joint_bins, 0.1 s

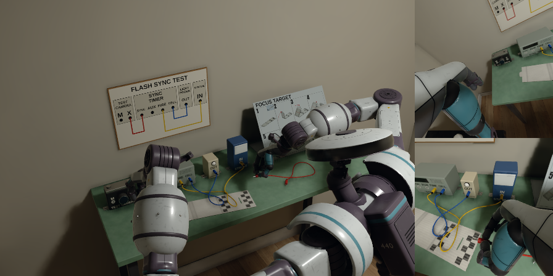R joints 148 68 -110 137 -110 63 -66, 603 -156 99, -2 56 -83, 87 -40 -29, 0, tips 25 46 133, 28 70 136, 8 56 78. L joints 112 79 -36 120 85 -98 37, 592 424 325, 0 0 -100, -100 0 0, 119, tips 22 14 152, 30 -130 154, 6 -130 154. Torso joints 291. Base. Camera -294 1024 1162, 62 -61 -50, -72 -69 -6

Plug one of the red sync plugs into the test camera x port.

126 113 132 123 133 136 149 0 128 128 128 128 128 128 128 128 128 128 128 128 128 128 128 128 255 128 128 128 128 128 128 128 128 128 128 128 128 128
